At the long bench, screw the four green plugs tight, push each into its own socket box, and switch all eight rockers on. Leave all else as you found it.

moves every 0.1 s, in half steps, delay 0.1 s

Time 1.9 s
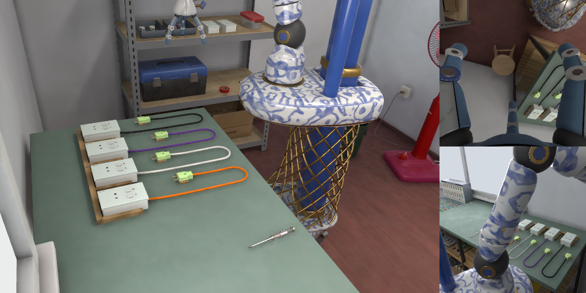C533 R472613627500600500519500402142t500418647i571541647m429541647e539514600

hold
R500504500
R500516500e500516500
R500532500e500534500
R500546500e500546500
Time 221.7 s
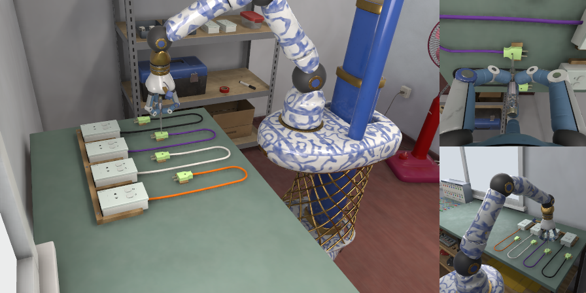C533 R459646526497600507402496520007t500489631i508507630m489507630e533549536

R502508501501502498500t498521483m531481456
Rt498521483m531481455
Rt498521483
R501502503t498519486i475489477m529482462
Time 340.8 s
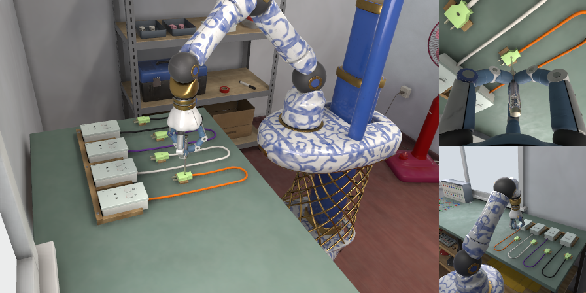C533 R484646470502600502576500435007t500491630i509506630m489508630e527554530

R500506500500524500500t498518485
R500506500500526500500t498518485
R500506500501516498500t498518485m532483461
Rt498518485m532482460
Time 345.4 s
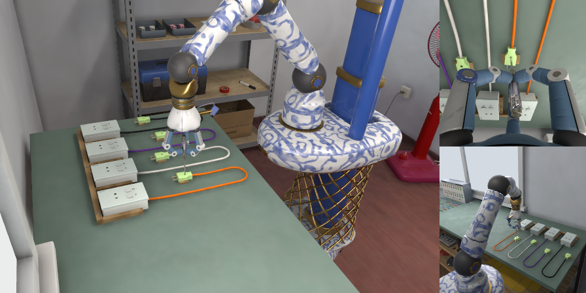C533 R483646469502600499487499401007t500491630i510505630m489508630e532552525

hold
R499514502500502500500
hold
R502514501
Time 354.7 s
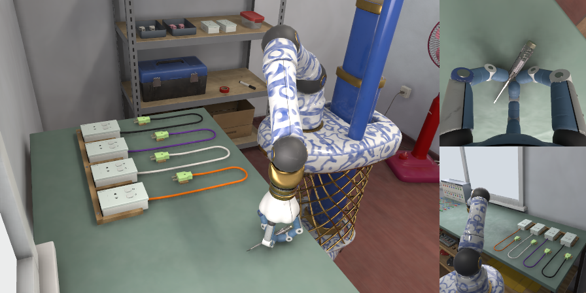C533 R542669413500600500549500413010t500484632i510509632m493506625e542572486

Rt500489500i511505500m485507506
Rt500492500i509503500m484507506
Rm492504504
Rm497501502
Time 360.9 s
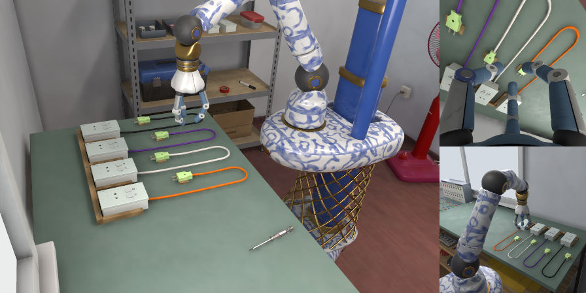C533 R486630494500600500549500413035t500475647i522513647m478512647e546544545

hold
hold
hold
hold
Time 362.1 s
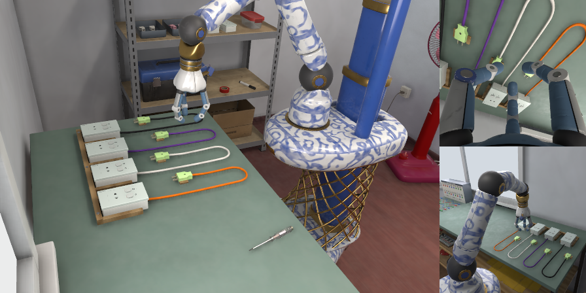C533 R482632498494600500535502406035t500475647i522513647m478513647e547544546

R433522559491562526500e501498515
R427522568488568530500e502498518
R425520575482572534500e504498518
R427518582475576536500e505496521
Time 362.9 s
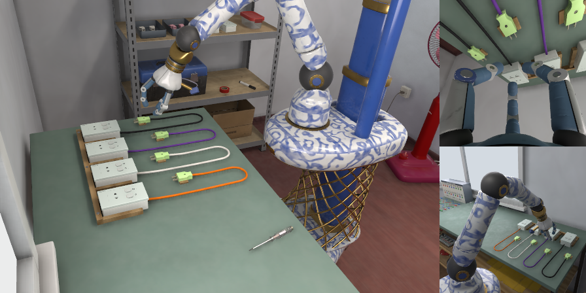C533 R451640529451587500441467427035t500475647i522513647m478513647e547543555

R470506580444566527500e509496522
R481504572439560523500e509498522
R493502563436556518500e511498523
R504502554436550514500e510498520
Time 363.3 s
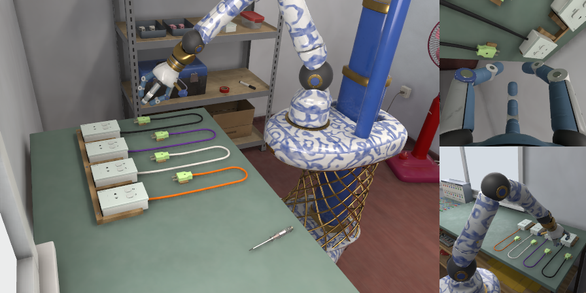C533 R445641545435575492427435480035t500475647i522513647m478513647e549543560

R513504547435544509500e509498518
R521504537435538505500e509498516
R524500529438534502500e507498515
R524500521444528497500e507500515
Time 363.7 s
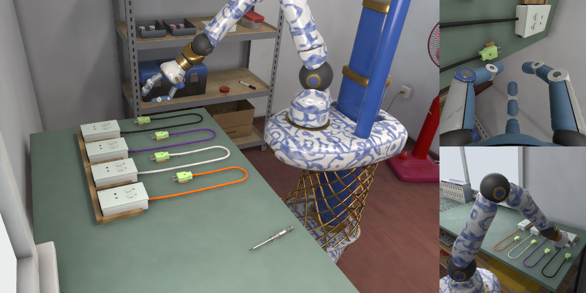C533 R447641554426565482433433533035t500475647i522513647m478513647e551542563

R526500517451522495500e506500513
R523500512457518496500e505500510
R520500509465514496500e503500510
R515500505474510495500e502500507
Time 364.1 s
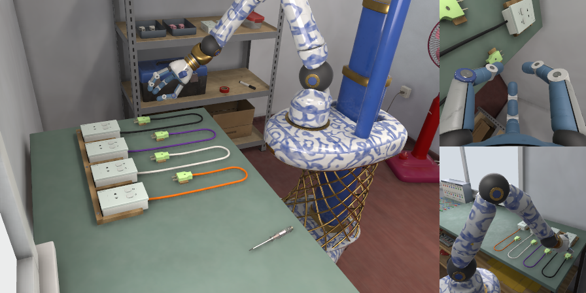C533 R452641556424559472439452563035t500475647i522513647m478513647e552542565

R509500503484506497500
hold
hold
hold
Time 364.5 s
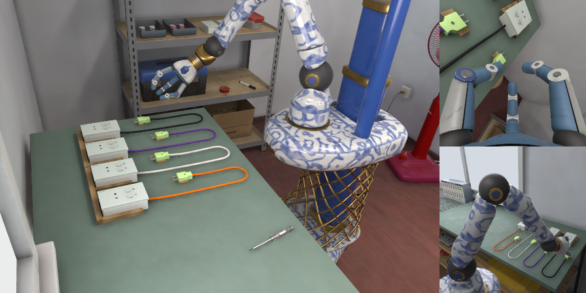C533 R454641557424557469441459570035t500475647i522513647m478513647e552542566

R500504500
R498516499
R494544498
R492570497
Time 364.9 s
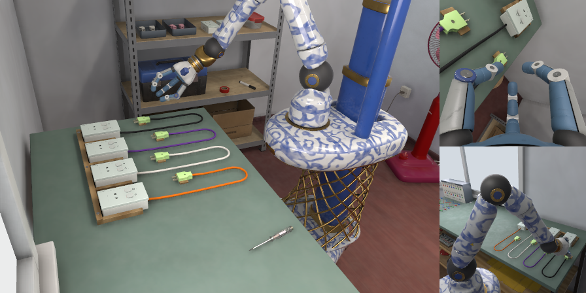C533 R454645557424558469441459570035t500475647i522513647m478513647e549544567

R491574495
R493556495
R496530499
R498510499
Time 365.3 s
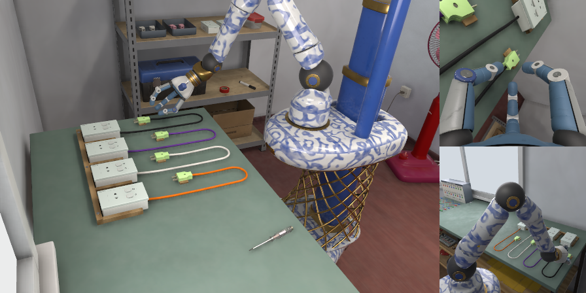C533 R452657556424558469441459569035t500475647i522513647m478513647e540551569

hold
hold
R489506496
R475514493
R463520489499498502500
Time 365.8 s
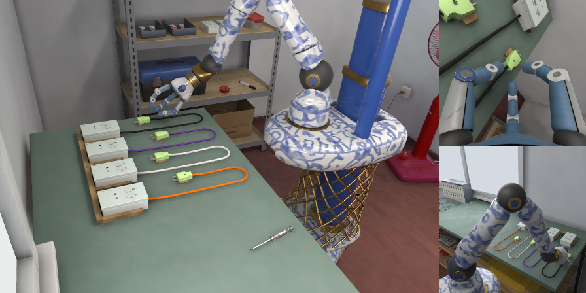C533 R451658556424558469441459569035t500475647i522513647m478513647e539551569

R460524488
R469522491
R481520493
R492514497
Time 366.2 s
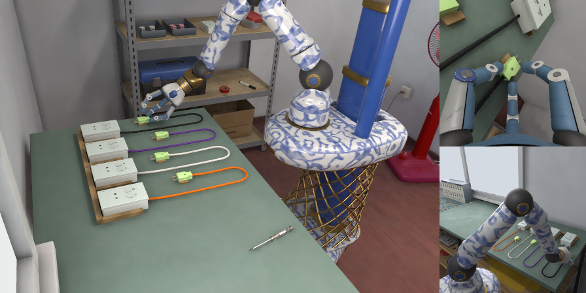C533 R443663554424557468440459569035t500475647i522513647m478513647e531557570

R496510499
R497506501t500499500
R497506501t500498500
hold
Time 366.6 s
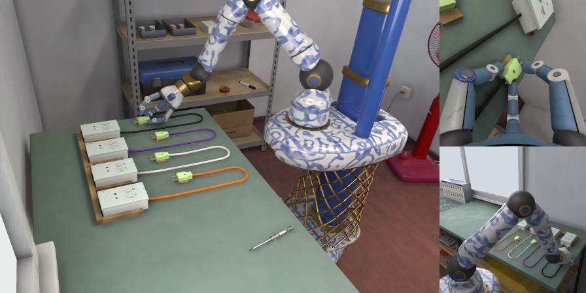C533 R443664553424557468440459569033t500476646i522513647m479513646e530558570

Rt500497501
Rm498499500
R499502502t500496502
R499500502t500499501i497498499m501498500
Rt500503501i495497500m503497501
R502502501t500506501m506496501
R502504501t500504500i496497500m504498500
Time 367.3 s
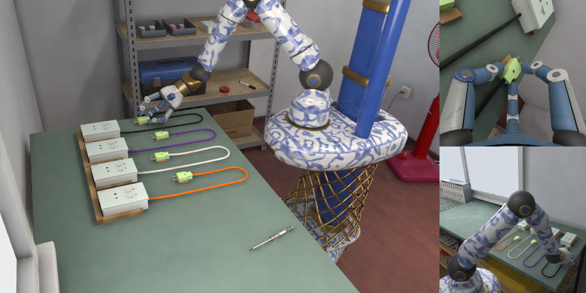C533 R443664553424557468440459569028t500478646i519511647m481511647e531558570

R502504501t500505500i495497500m505497500
R502504501t500505500i495497500m505497500
Rt500499500i495497500m501499500
R501502503t500501499i498499499m503497498
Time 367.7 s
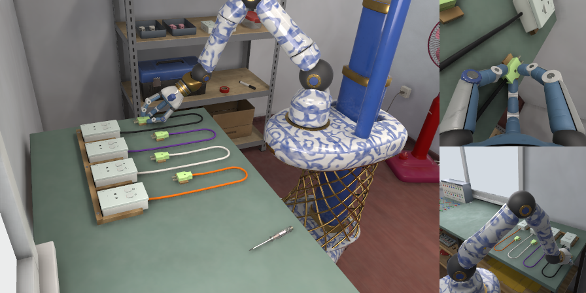C533 R443665553424557468441459569018t500484647i514508647m485510648e530558570

Rt500505497i494496496m509493495
Rt500511496i489493493m514490492
Rt500513494i487492491m517488489
Rt500510495i493496495m512489492
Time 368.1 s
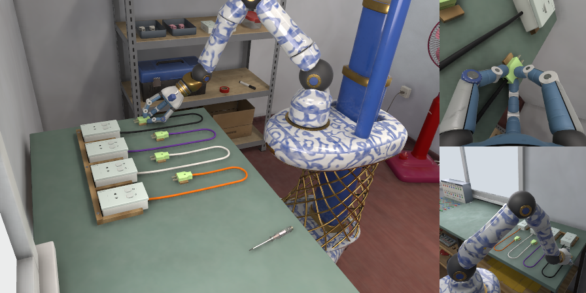C533 R443665554424557468441459569010t500485646i507504643m488510647e530558570

Rt500508496i496498498m510489493
R500500500t500510495i495497497m512487491
R500490500t500512494i494496496m514486490
R500474500
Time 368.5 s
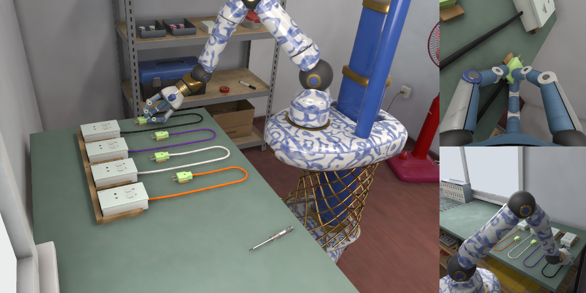C533 R443665554424557468441459569009t500485646i506503642m488510646e531558570

R500440500t500508496i499500500m509489493
R499414497504498499500i500501501m509488494
R492412493518488502500t500510496i499500500m510487493
R484426486532476507500t500509496i500500501m508487493
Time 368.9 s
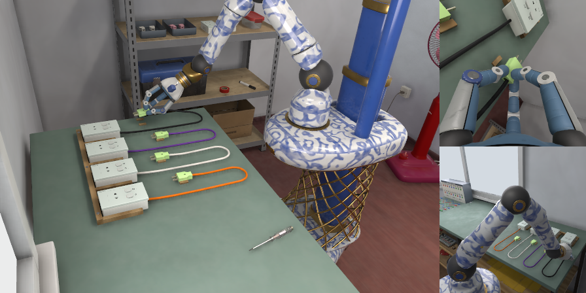C533 R443651553424558469440457567009t500484646i505503642m487510646e540550568

R474450478549460511500
R467472474563450514500
R462484470569444516500i498499499m510487493
R464486468569440514500t500511495i497498498m511486492
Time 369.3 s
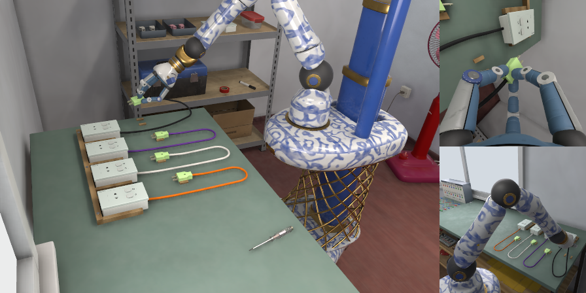C533 R437642549429563470430434526010t500484646i505503643m487509646e541548564

R464486468567438513500t500512494i495497497m513485491
R464488470566438512500t500513493i495497496m514485490
R464492470565436514500i495497497
R464494470565434514500i496498497m514485490
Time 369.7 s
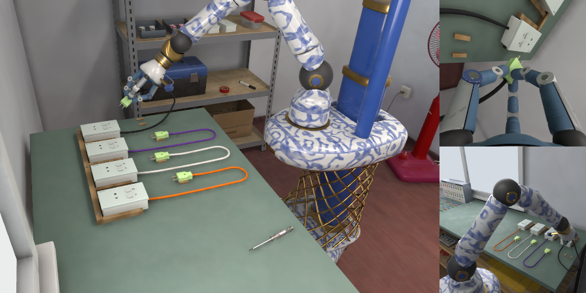C533 R430640542435571472440430462009t500484646i504502642m486509647e537550556

R464494470562434511500
R464496468560432510500
R464498470558430510500t500512494i497498499
R463500472558428510500e467534456
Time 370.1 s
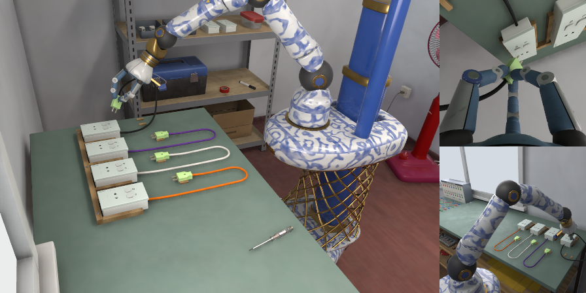C533 R422639536442577475477455414008t500484646i504502641m486509647e530555548

R463502472556428509500e466540446
R464502468554426510500e464546445
R462502470550424509500e463552453
R462504470549424506500i498499499m513484490e460560458
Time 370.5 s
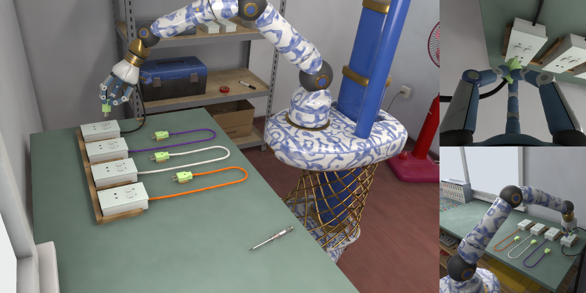C533 R415639529449583478529493405008t500484646i504502642m486509647e523565538

R466508471545428505500e461562467
R471512473539436505500e466558477
R481512483526456505500e478540490
R488512492513476505500
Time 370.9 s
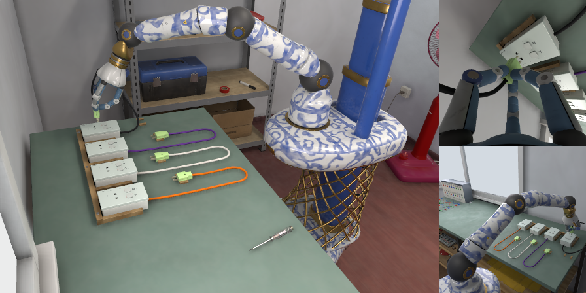C533 R408641523457588481571520432008t500484646i504502642m486508647e516576533

Rt499511495i502501501m511485491
Rt499509496i504502502m509488493
R499500502500500500500t499509496
Rt500510495i497499498m511489493
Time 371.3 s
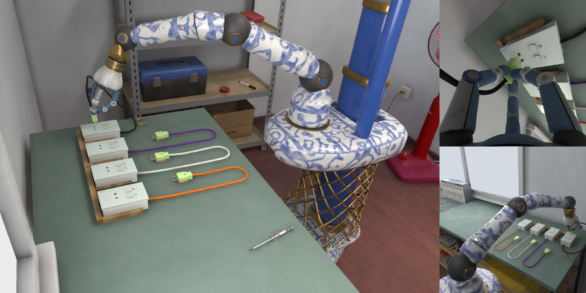C533 R407642523456588482575524438010t500484646i506503643m486509647e515577533

Rt500507497i500500499m508492496
hold
Ri504502502m506491496
Ri501500501m507491495
